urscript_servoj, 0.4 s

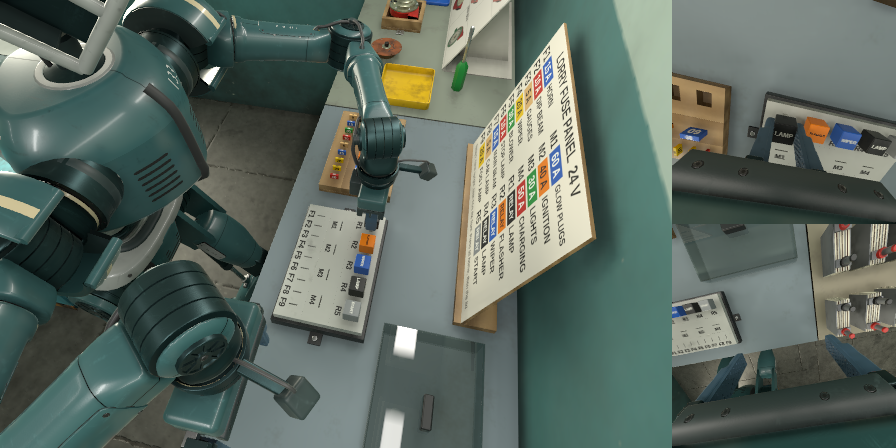R joints 107 73 -77 120 -71 112 -129, 342 -318 251, 0 0 -100, 0 -100 0, 110. L joints 78 27 -80 101 -100 97 -108, 435 71 70, 0 0 -100, -2 -100 0, 27. Torso joints 368. Base. Camera 473 -401 726, -13 55 -82, 98 21 -2
servoj([1.8620, 1.2732, -1.3435, 2.0859, -1.2316, 1.9563, -2.2533]) # right
rq_move(0) # right
servoj([1.3578, 0.4668, -1.3905, 1.7704, -1.7392, 1.6898, -1.8836]) # left
rq_move(193) # left
set_torso([0.368])
set_base([0.000, 0.000, 0.0000])

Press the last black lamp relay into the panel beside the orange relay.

servoj([1.3484, 0.4671, -1.3973, 1.7686, -1.7498, 1.6803, -1.8855]) # left
rq_move(255) # left
set_base([0.000, 0.000, -0.0001])
